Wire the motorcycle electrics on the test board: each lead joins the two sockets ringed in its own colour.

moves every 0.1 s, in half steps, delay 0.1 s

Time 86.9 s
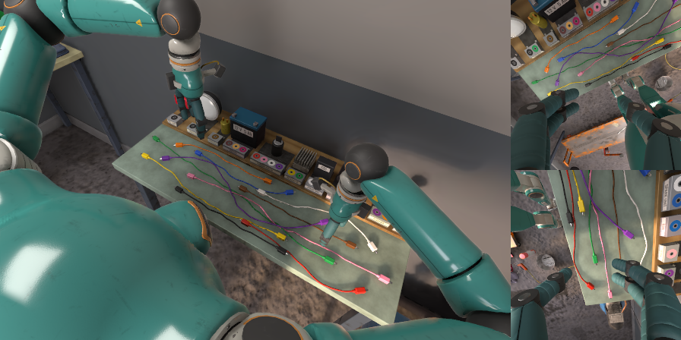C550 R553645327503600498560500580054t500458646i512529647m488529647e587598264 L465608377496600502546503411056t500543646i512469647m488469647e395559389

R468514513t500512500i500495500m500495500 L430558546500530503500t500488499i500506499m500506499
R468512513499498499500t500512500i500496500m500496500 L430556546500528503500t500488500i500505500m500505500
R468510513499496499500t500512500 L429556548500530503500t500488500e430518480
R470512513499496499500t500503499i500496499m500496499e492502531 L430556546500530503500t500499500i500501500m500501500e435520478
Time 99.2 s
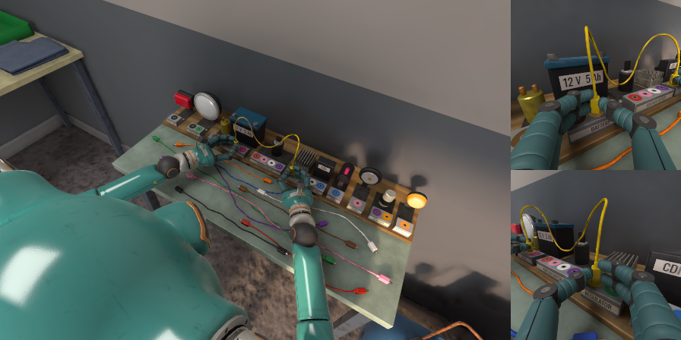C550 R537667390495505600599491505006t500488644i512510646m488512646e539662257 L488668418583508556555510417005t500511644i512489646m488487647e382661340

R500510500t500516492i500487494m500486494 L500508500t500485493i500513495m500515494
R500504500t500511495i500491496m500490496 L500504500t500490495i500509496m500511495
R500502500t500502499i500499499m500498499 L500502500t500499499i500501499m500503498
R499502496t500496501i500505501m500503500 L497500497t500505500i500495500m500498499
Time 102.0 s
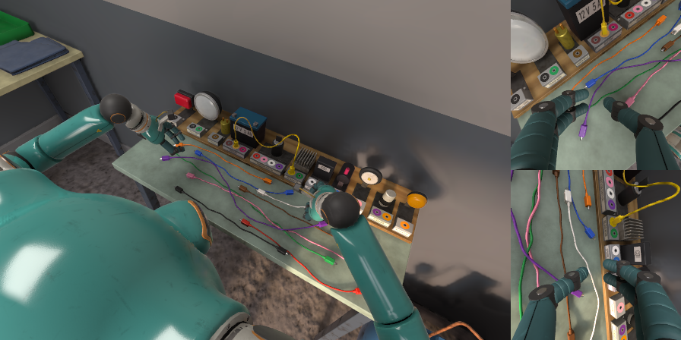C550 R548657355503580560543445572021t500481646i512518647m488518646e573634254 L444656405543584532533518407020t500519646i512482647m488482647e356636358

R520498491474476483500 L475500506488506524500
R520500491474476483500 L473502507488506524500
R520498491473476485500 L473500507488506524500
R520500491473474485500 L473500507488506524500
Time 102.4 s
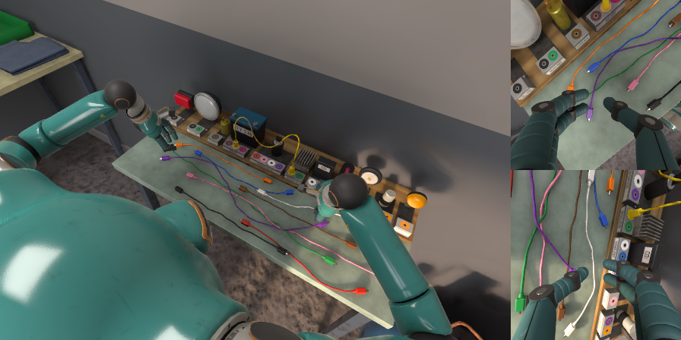C550 R553657353505590544521456587021t500481646i512518647m488518646e578625260 L438656406528593522527515405020t500519646i512482647m488482647e358630365

R520502491473474488500 L475502506486504523500e509462531
R520510491474474489500 L473508507485504524500e505454530
R520516494474474489500 L473518507488506524500e505454527
R520528497473474490500 L476530507488506524500e507464524
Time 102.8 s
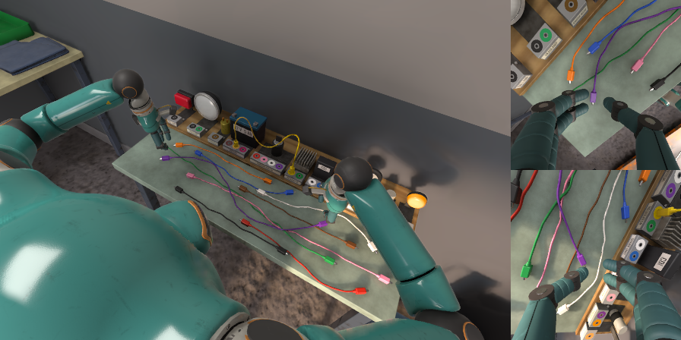C550 R557658351507596527500473596021t500481646i512518647m488518646e580618267 L432657407511599512521509403020t500519646i512482647m488482647e360622371

R517540497473474493500e502480533 L477540506486504523500e514484520
R516540498473474493500e502476533 L483540506485504521500e520490520
R513534501477476495500e498478534 L490536504488506519500e524486521
R504528501483482497500e496484527 L496528501492504514500e519486515
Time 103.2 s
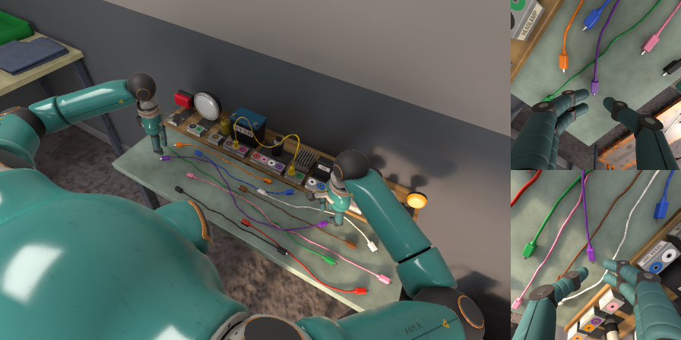C550 R561666350509599508479494598021t500481646i512518647m488518646e581614274 L427665408495600501517502401020t500519646i512482647m488482647e363616376

R503516503491490497500e499488516 L500518500496502507500e511490511
R500508500e502494507
L499502499499500501500
hold
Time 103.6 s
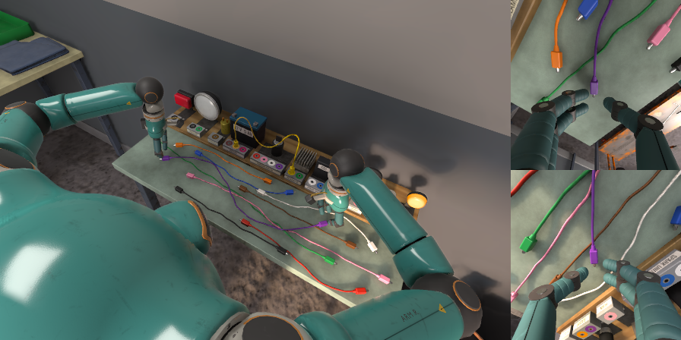C550 R561669350510599503473500596021t500481646i512518647m488518646e580612278 L427668408490599498515499401020t500519646i512482647m488482647e365614379

hold
L500502500
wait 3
R494506497 L506508503
R487512493 L511516505500498500500
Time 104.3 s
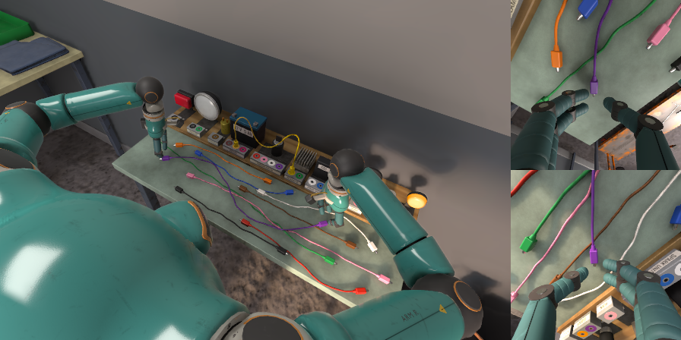C550 R561669350510599503473500596021t500481646i512518647m488518646e580612278 L427668408490599498515500401020t500519646i512482647m488482647e366615379

R483520492499498501500 L514524508500496500500
R481524490500496500500 L514528508
R487526493 L510530504500498500500
R494526497 L504526501
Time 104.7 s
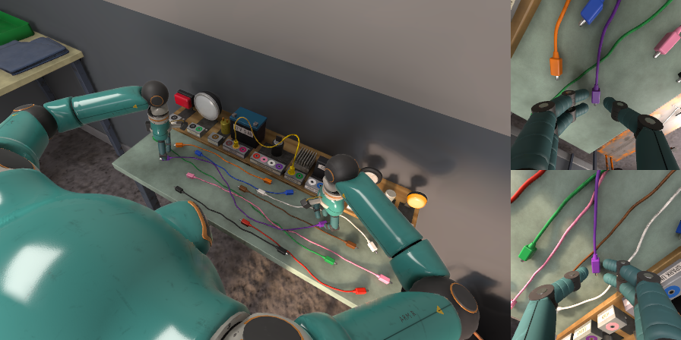C550 R558672348510599503472500596021t500481646i512518647m488518646e580614277 L429673410489599497517499401020t500519646i512482647m488482647e369617379

R500522500 L500522500
R500516500 L500516500
L500508500
L500508497500500500500
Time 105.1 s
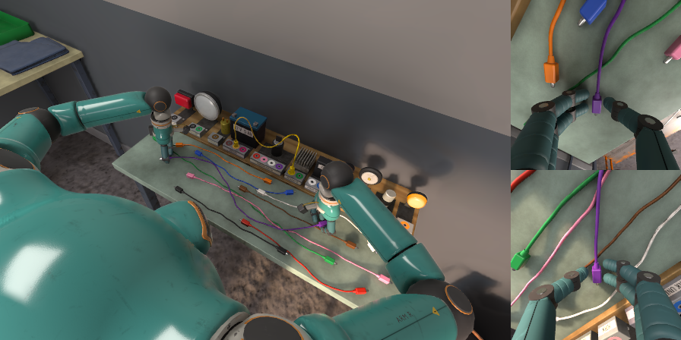C550 R557676348510599503471500596021t500480646i512518647m488518646e579615277 L430677410490599498517500402020t500519646i512483646m488482647e369619379

hold
hold
Rt500501500i500499500m500499500 Lt500498499m500502499
Rt500505499i500496499m500496499 L499506499t500494498i500503499m500505498
Rt500501500i500499500m500499500 Lt500490496i500506498m500508497
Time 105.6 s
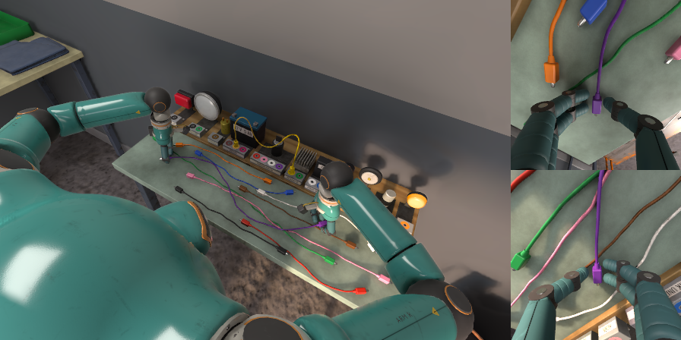C550 R558677348510599503471500596020t500481645i512518647m488518646e579615277 L430677410490599499518500402019t500519645i512483646m488482647e369619379

Rt500505499i500496499m500497499 Lt500491497i500507498m500507498
Rt500499500i500499500m500499500 Lm500506499
Rt500503499i500498499m500498499
Rt500507498i500496499m500496499 Lt500495499m500507498
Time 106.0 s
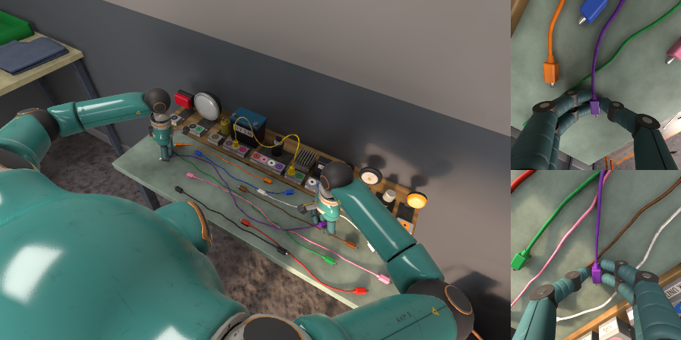C550 R558677348510599503471501596016t500482645i512515646m488515646e579615277 L430678410490599499518500402008t500512643i512487644m488487645e369619379

Rt500511497i500493498m500493498 Li500503500
Lm500506498
Rt500506498i500497499m500496499 Lt500496499m500505499
Rt500507498i500496499m500495499 Lt500494497i500505499m500506498
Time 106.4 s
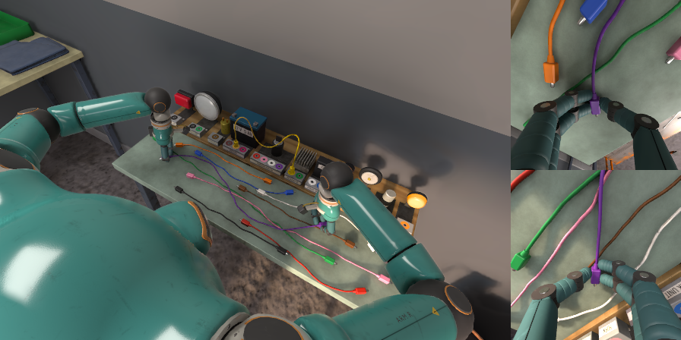C550 R558677348510599503471500596009t500486644i512511645m488512645e579616277 L430678410490599498518500402008t500513644i512487645m488487646e369619379

Lt500493497
Rt500508497 Lm500507498
Ri500495498m500494498
hold
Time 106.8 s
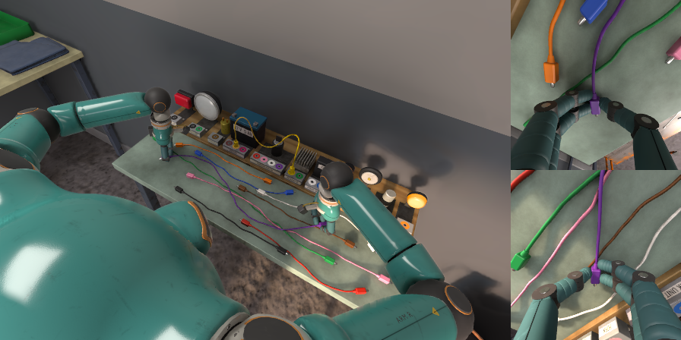C550 R558677348510599503471500596008t500486644i512511645m488512646e579616277 L430678410490599498518500402008t500512644i512487645m488487646e369619379

Li500505499
hold
R499498501 L500500497
R499490501 L503492497
R497470503500502500500 L503476497
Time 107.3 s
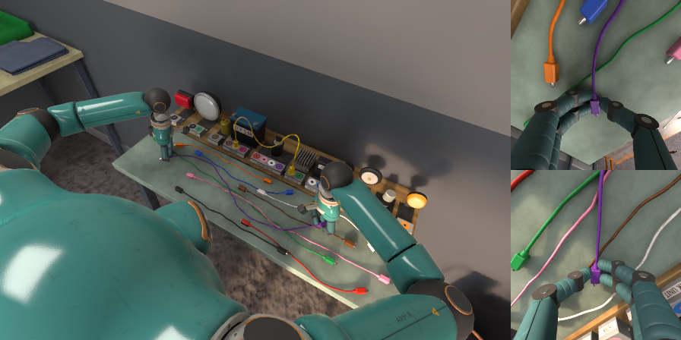C550 R557677348510599503471500596008t500487644i512511645m488512646e579615277 L430677410490599498518500402008t500512644i512488645m488487646e369619379

R496448504501504501500 L506456497501500499500t500496499i500503499m500505498
R493430504504510501500 L508440494501500496500
R494420503507522498500 L514430491501500493500e493462510
R501412501511530497500e514450497 L521424490504498490500e495454511
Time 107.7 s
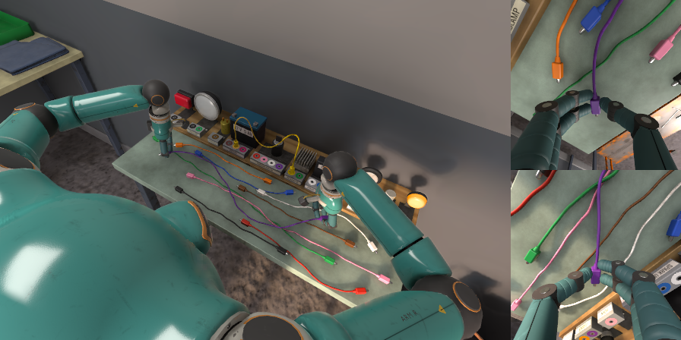C550 R556667349510599504475498597008t500487644i512511645m488512646e581611277 L431669409491600499517500402008t500513644i512488645m488487646e368615380

R510412498514534500500e517446488 L531424488504498490500e503460514
R520412497513536501500 L541426490503498489500e510454518
R530414498514536503500 L545426494503500489500e519458521
R537414499514536503500 L548424499503500489500e526466519
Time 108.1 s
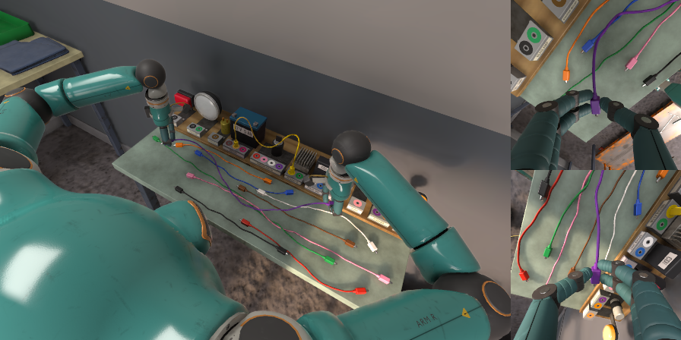C550 R559645349513598512503487599008t500487644i512511645m488512646e584599274 L439650407500600502519502402008t500513644i512488645m488487646e370603384

R537422499514536503500 L550424501503498489500e529458519
R538434501514536503500 L550426504505498489500e530456518
R540456499516536504500 L550434504504498490500
R541476501516536504500 L551450502503500489500
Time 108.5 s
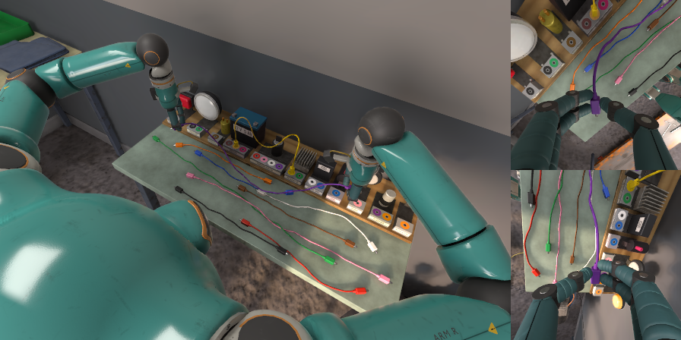C550 R567630349515597519526478594008t500487644i512511645m488512646e586593271 L448636408507600506520504402008t500513644i512488645m488487646e374597387

R541490501516536504500 L551462502504500487500
R540498499517534505500 L548480502504498487500
R540500499517534505500 L548492502505498489500
R540500499516534507500 L550500504505498489500
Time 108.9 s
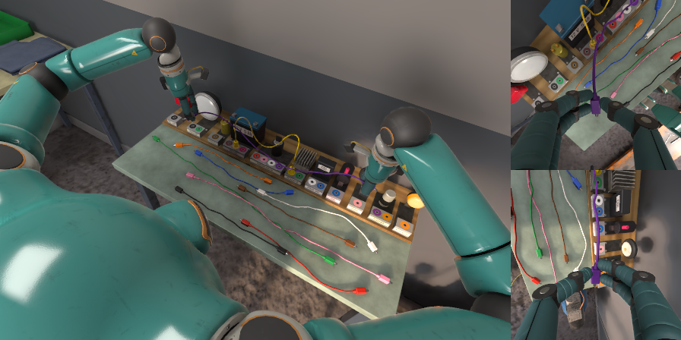C550 R575627349517595526551469580008t500487644i512511645m488512646e587592265 L459628408516598508521505402008t500513644i512488645m488487646e382595390

R540502499517534508500 L550502504503500489500
R540502499517534508500 L550500504503500489500
R540502499517534508500 L550500504505498489500
R540500499517534508500 L550502504505498489500
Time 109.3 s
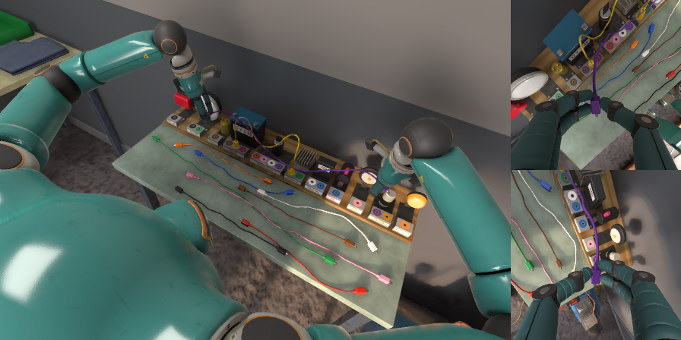C550 R584627349519592533571463560008t500487644i512511645m488512646e588593259 L470627409524597511522506403008t500513644i512488645m488487646e388597391

R540500499519534510500 L548502502504500487500
R538500501519532512500 L548500502504500487500
R540500499519532512500 L550500504505498489500
R540500499519532512500 L550500504504498490500
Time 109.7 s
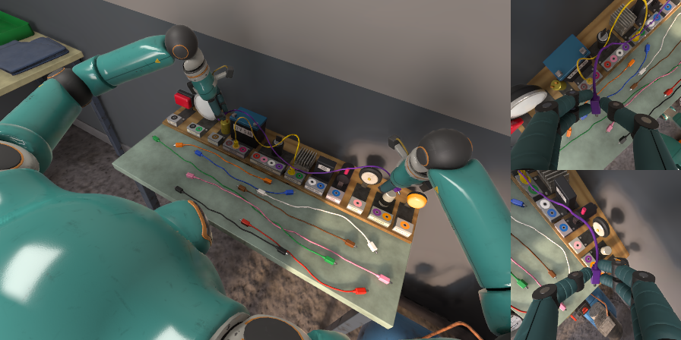C550 R592627349521589540586463535008t500487644i512511645m488512646e588594254 L481628410532594515523507403008t500513644i512488645m488487646e394599392

R540502499519532512500 L550500504504498487500
R540502499519532512500 L548502502504498487500
R540502499519532512500 L548502502504500487500
R540500499520530514500 L550500504504500490500
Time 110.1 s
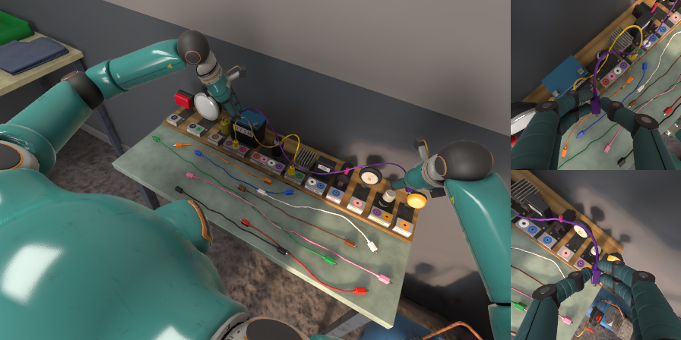C550 R601627350524585547595469508008t500487644i512511645m488512646e588595249 L492628411540590518526508404008t500513644i512488645m488487646e400601392

R538500498519530515500 L548500502504498490500
R533500498519530515500e497518486 L552500495504498487500
R523500503520528514500 L556502488504500487500
R509502506519522512500 L561502478504500490500
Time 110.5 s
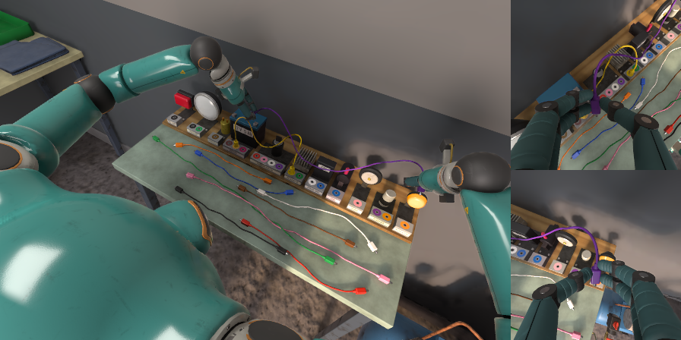C550 R609627350526580553597481482008t500487644i512511645m488512646e587598246 L504628411547586521527509404008t500513644i512488645m488487646e407603392

R494500509516516510500e497522494 L565500468504500490500
R480508512514508503500e496528496 L562506462505500486500
R469518517517502497500e493532490 L557516464507500482500
R465526519521500493500e488538483 L546526470510500476500
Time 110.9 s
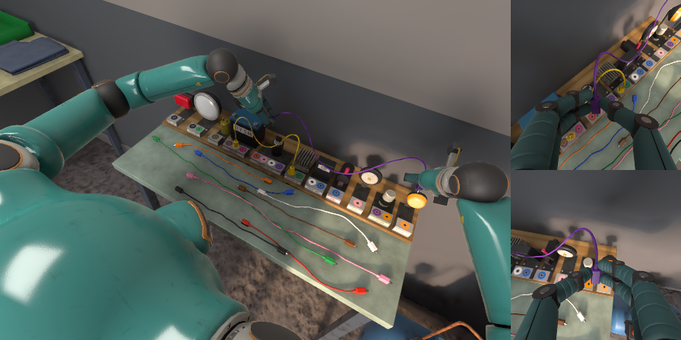C550 R609628352527575560594491468008t500487644i512511645m488512646e586603245 L517628405554581524528510404008t500513644i512488645m488487646e416606391

R463544517525500491500 L535544475512500470500
R469562512530498490500 L524562481512500467500e474586472
R477570506531498488500 L517568486514500466500
R487572499531498488500 L507570490515500464500t500493498i500504499m500506498e458600451
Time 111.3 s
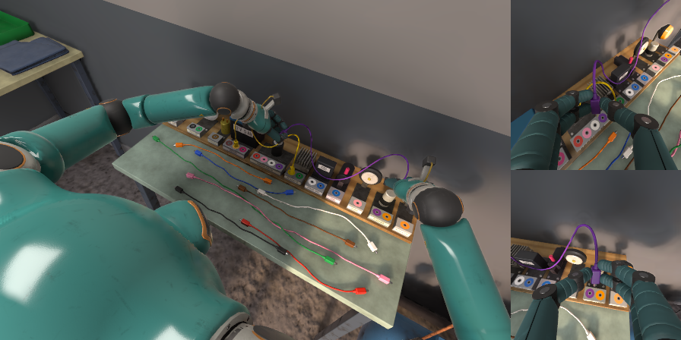C550 R601636356531561573594491467008t500487644i512511645m488512646e583614239 L526637400569566530530512405008t500513644i512488645m488487646e414619386

R493570496531498488500 L498570490515500464500t500495498i500503499m500505498e454600438
R496568493530500490500e436594468 L494568492512500467500t500494498i500504499e461606423
R496556493527500490500e429594478 L497554492512502470500t500493498i500505499m500507498e486628380
R497550492524500490500e426586487 L496548496511500472500t500494498i500504499m500506498e504626356
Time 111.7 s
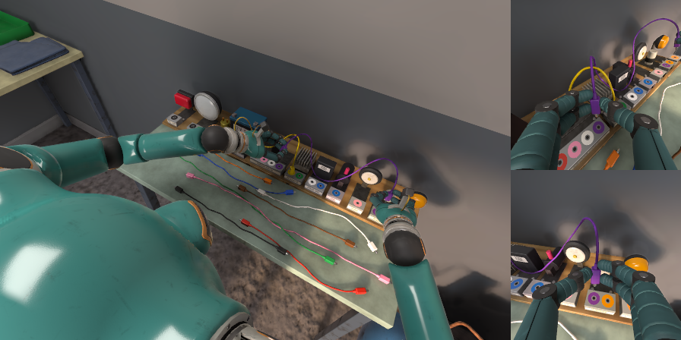C550 R599652355535538586594492466008t500487644i512511645m488512646e568637230 L527653397584541535533513406008t500513644i512488646m488487646e406648366

R498540493525498491500e424576493 L492544500511498472500t500492497i500505498m500507498e503590374
R497534494528498491500e429566498 L492536500512498470500t500491496i500507497m500509497e497552411
R499520496520500494500e452542501 L496520499510498479500t500494498i500504499m500506498
R499510499e479516502
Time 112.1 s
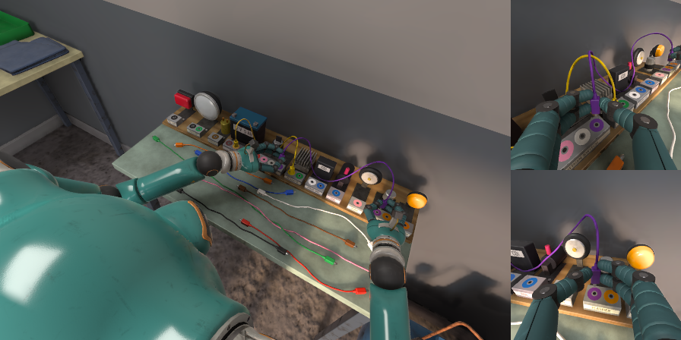C550 R598660354535519592594492466008t500487644i512511645m488512646e554651229 L526660397591519538536514408007t500512645i512488646m488487646e405661346

Re496502501 L501500501
hold
hold
hold
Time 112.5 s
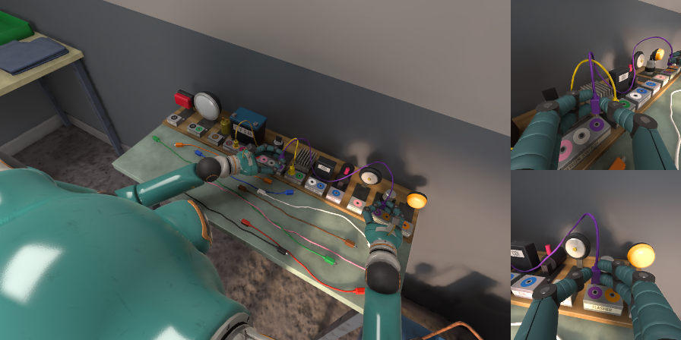C550 R599660354536518592593492465008t500487644i512511645m488512646e554651229 L526661397591518538536514408008t500513645i512488646m488487646e405661346

L500498500
R501498501 L500498500
hold
R500498500
hold
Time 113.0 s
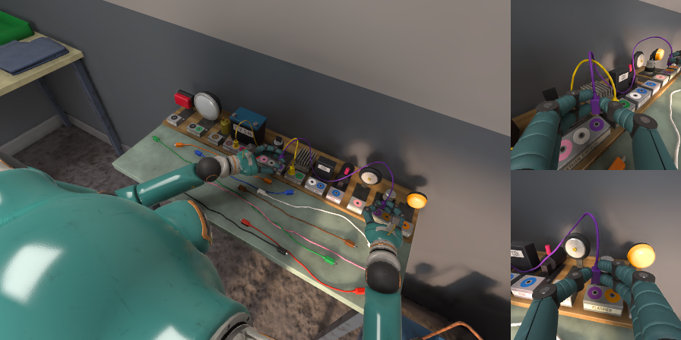C550 R599659354536518592593492465008t500487644i512511645m488512646e554651230 L526660397591518538536514408008t500513645i512488646m488487646e405661346

hold
R500502500504500499500 L500500500501500496500
R499502499507500496500 L499502499503500491500e500508486
R499502499506500497500 L499502499503500494500
hold
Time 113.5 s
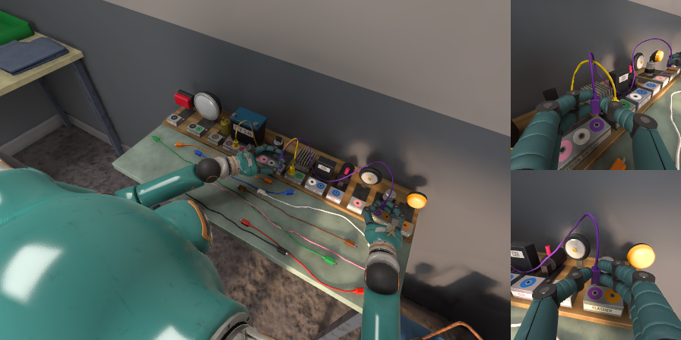C550 R599660354536515592593492465008t500487644i512511645m488512646e553652230 L526661397591515538537514408008t500513645i512488646m488487646e405662345

L501498499501500499500
hold
L500502500
hold
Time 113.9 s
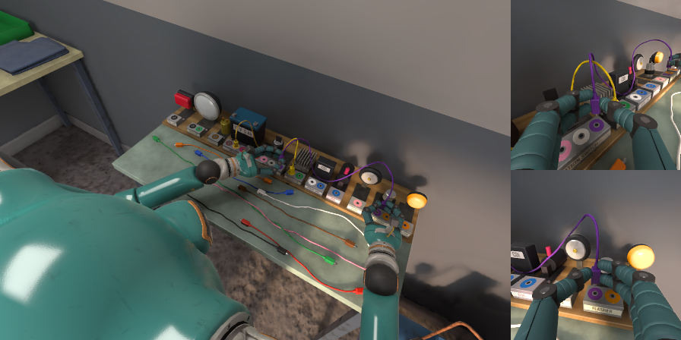C550 R599660354536514592593492465008t500487644i512511645m488512646e552652230 L526660397591513539537515408008t500513645i512488646m488487646e405662344

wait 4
R500502500
L503502500
hold
L500500500
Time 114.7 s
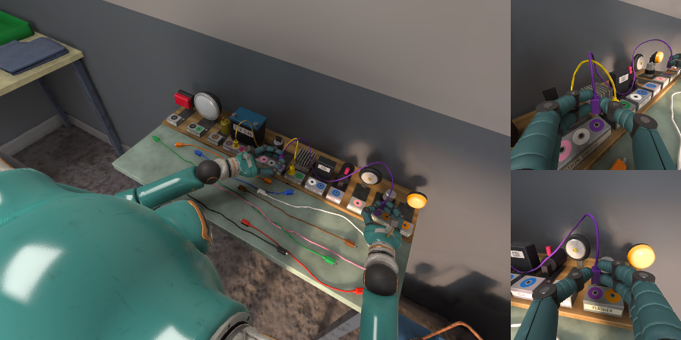C550 R598660354536514592593492465008t500487644i512511645m488512646e552652230 L526661397591513539537515408008t500513645i512488646m488487646e406662344

hold
hold
R500502500501500499500 L499506499503500497500
R501504499503500497500 L497512500504500496500
R501508499504500496500 L496516501504500496500e498504490
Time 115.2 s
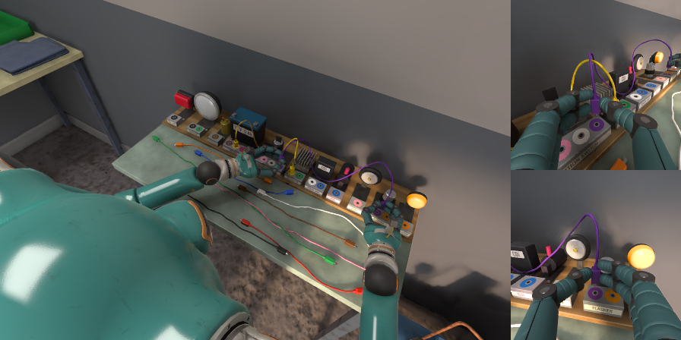C550 R599660354536513592593492465008t500487644i512511645m488512646e552652230 L526662397591511539537515408008t500513645i512488646m488487646e405662344

R500508500504500493500e480516506 L497516503504500496500e500504489
R500510500503500494500e479516507 L499520501
R500514500503502497500e487510504 L500522500
R500518500e494504503 L500518500
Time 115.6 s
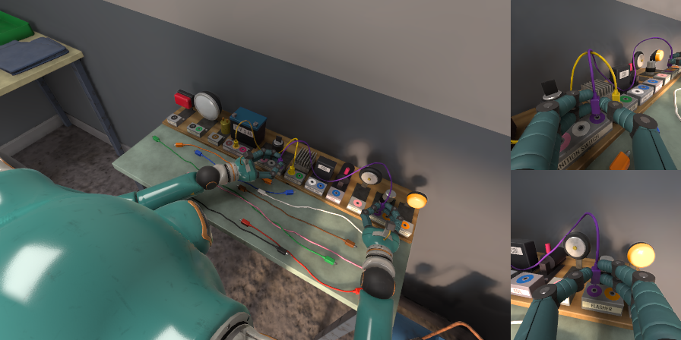C550 R599662354536509593593489465008t500487644i512511645m488512646e549655231 L525665397592509539537516409008t500513645i512488646m488487646e405663342

R500522500e494504503 L500514500
R501518499e494504503 Lt500493497i500505498m500507498
R500514500e496504501 Lt500492497i500506498m500508498
Re499502501 Lt500491496i500507497m500509497
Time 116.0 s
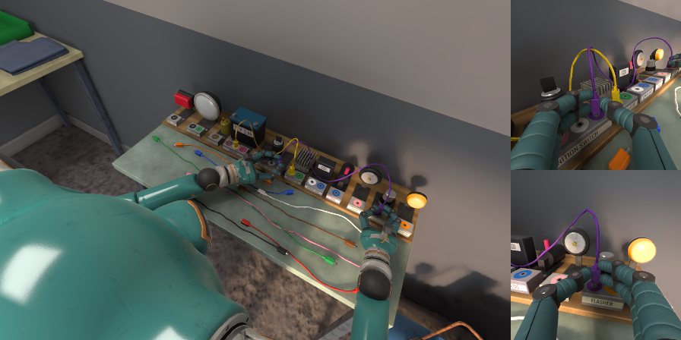C550 R599665354537507593593489464007t500487644i512511645m488512646e548656231 L525666397592508539537516409008t500512645i512488646m488487647e405663342

R501512501
Lt500491496
hold
hold
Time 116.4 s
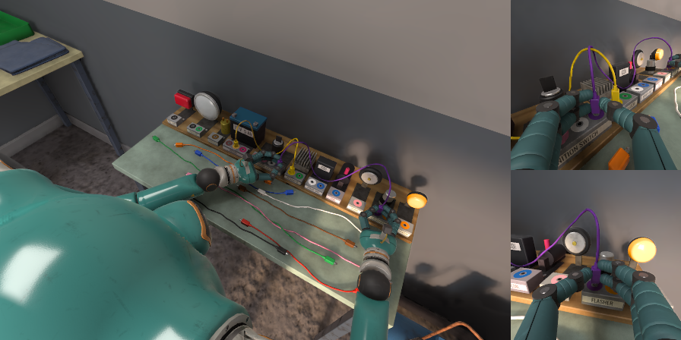C550 R599665354537507593593489464007t500487644i512511645m488512646e547656231 L525667397592508539537516409007t500512645i512488646m488487647e405663342

R503524500496500501500t500513494i500490496m500489495 L501522501499500504500t500485493i500512495m500514494e504506490
R503534500494500503500t500520491i500485494m500484493 L500534500497500506500t500479489i500517493m500519492e505506486
R501536499t500520490 L499536501m500520491
R503530500494500503500i500485493m500484493e492506503 L500530500496500507500t500479488i500517492
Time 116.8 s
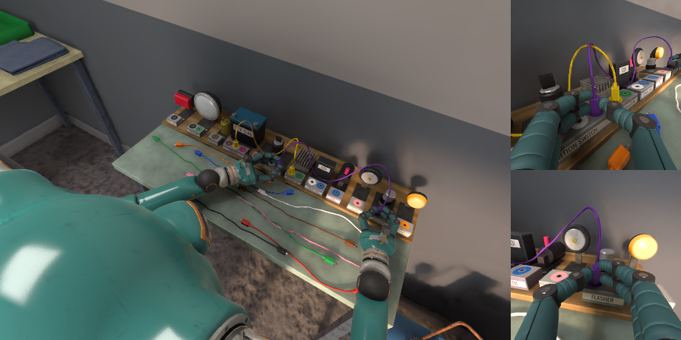C550 R598667354536508593593489465006t500488643i512511645m488512646e548656232 L525668397592508539537517409006t500511644i512488646m488487647e406663341

R504526501487502504500i500484493m500483493e493508504 L501530501493500513500t500479489i500518492
R504526501485500507500e497506503 L501528501493500516500e511510480
R504528499497500503500 L500530500499500504500e500506489
R504530496511500497500 L497532500503500491500e486500506
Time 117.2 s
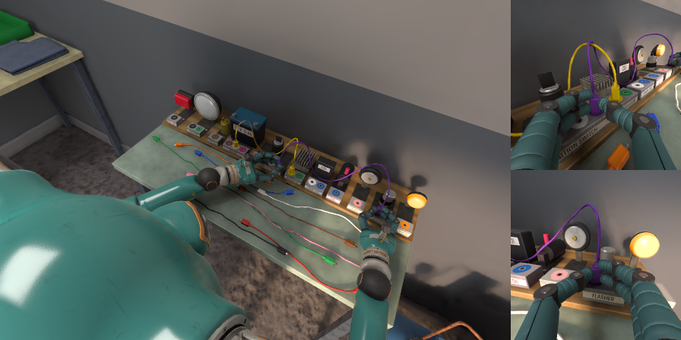C550 R598667354536511593593489465006t500489643i512511645m488512646e547656232 L525668397591511539537516409006t500510644i512488646m488487647e407664339

R503528497504502499500 L497532500500500497500e490500502
R504526499490502504500 L499530501496500510500e503506489
R504526499487500507500 Le504506487
L499530501496500510500
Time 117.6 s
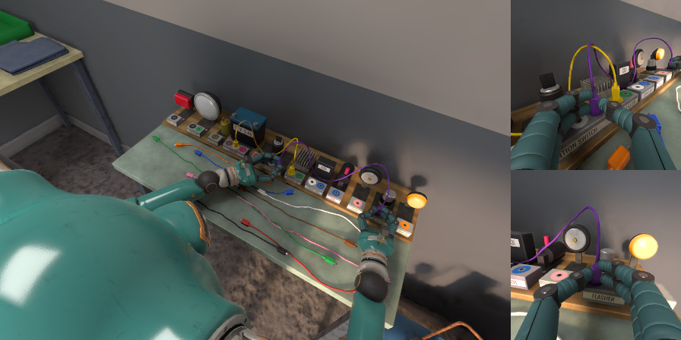C550 R598667354537507593593488464006t500489643i512510645m488512646e546657233 L525668397592507539538516409006t500510644i512488646m488487647e407664339

hold
hold
R504516499 L500518500t500481490i500517493m500519492
R501508499t500517492i500487494m500485493 L500508500t500482491i500516494m500518493
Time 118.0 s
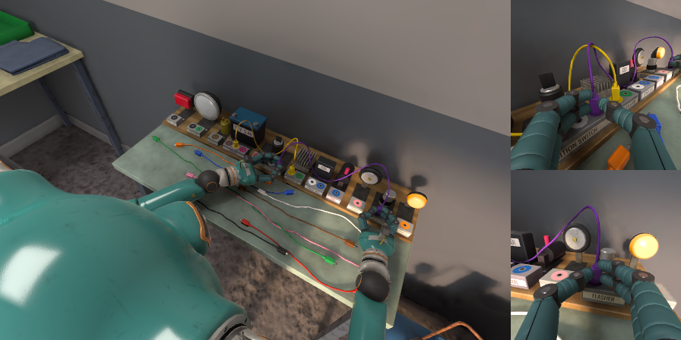C550 R598667354536508593593488465006t500489643i512510645m488512646e546657232 L525668397591508540538517409006t500510644i512488646m488487647e408665337

R501504499t500512495i500491497m500489496 L500504500t500488494i500511496m500513495
R501502499t500502500i500499500m500497499 L499502499t500498499i500503499m500504498
R499502496t500496501i500505501m500503500 L494500497t500505501i500497500m500498499
R497500489t500495501i500506501m500503500 L489500495t500506501i500496500m500497499
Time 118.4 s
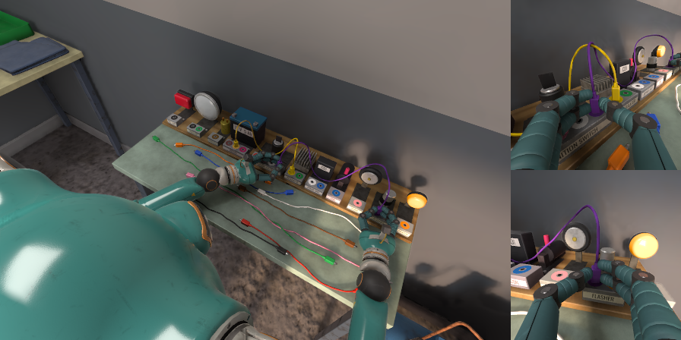C550 R598667354536510593593489465008t500487644i512511646m488513646e546657232 L525668397591510539537516409008t500512645i512487646m488486647e408665336

R488494472t500495501i500506501m500503500 L472494486t500506501i500497500
R481488456t500497501i500503501 L457490478t500503501
R474486447494500497500t500499500i500501500m500501500 L447484471500502506500
R471482447486498495500t500498500i500502500m500502500 L446482467500502511500t500502500i500498501m500498501
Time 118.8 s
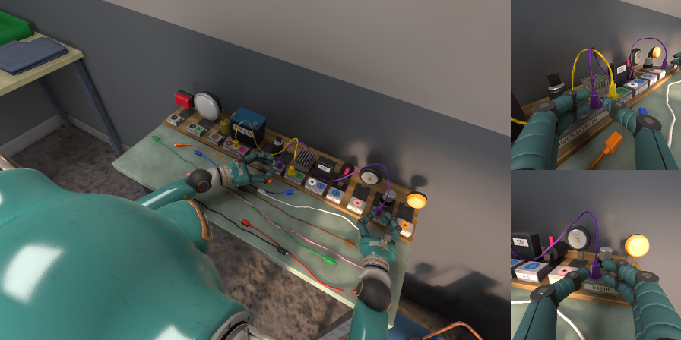C550 R595664347537511592593488465017t500482646i512517647m488516646e543657226 L518665393591511539537517409016t500518646i512484646m488484646e403666332

R467478451477498492500i500501500e468498458 L446478464499502518500i500498500
R464478454469496489500t500499500e466502469 L446476461499502527500m500498500
R461478457466494486500e477496472 L442476465500502531500
R461480460466494486500e498486470 L440478470500502531500
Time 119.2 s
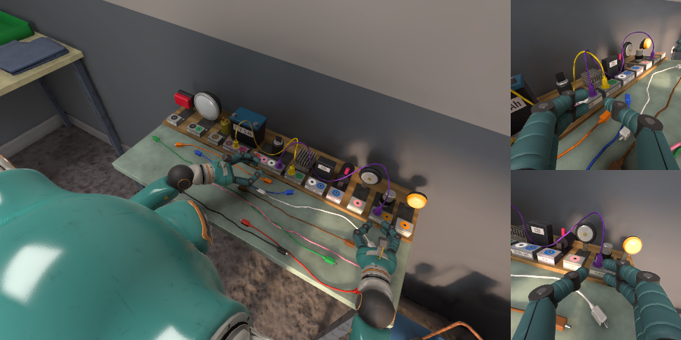C550 R588659336536525590592475470020t500481645i512518647m488518646e536657217 L506660385589526538533523408020t500520646i512482646m488483647e396668324

R467486468464492488500e518480476 L445484480499502530500
R473490476464490488500e534476485 L450490488498504531500
R477492486466490489500e545474497 L459494499499506533500
R480498492465490491500 L463502506499506533500
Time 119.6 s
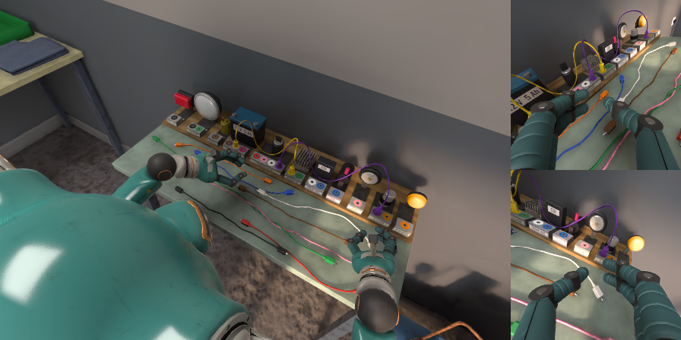C550 R581656329535546582590459485020t500481645i512518647m488518646e542651212 L493657381580548536523530407020t500520646i512482646m488482646e391667329

R483498495465488491500 L463500509499506530500
R484498496466486489500 L463498509499506530500
R483500495465486491500 L463500509498506531500
R483500495466486492500e568452522 L465500510498506531500
